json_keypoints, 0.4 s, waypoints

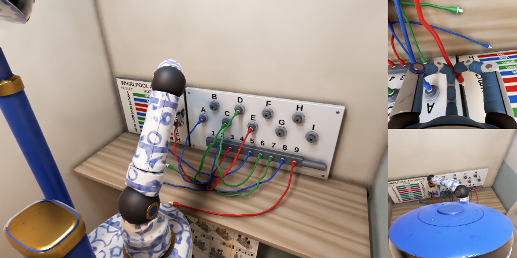R 555 199 1086, 17 3 -99, 56 82 12, 3, tips 0 -8 132, 12 5 133, -7 1 132. Base. Camera -284 -413 1655, 73 46 -50, 49 -87 -7
{"arm": {"points": [535.5, 195.4, 1204.3, 549.1, 189.4, 1084.7, 561.8, 208.2, 1087.4], "thumb": [0.0, -7.9, 131.5], "index": [11.9, 5.5, 132.7], "middle": [-7.2, 0.9, 132.2]}, "base": [0.0, 0.0, 0.000]}

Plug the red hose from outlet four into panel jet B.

{"arm": {"points": [529.7, 92.5, 1260.5, 541.7, 86.2, 1140.8, 556.4, 99.4, 1143.3], "thumb": [0.0, 0.3, 125.2], "index": [-4.6, -2.4, 121.3], "middle": [7.0, -3.9, 121.0]}}
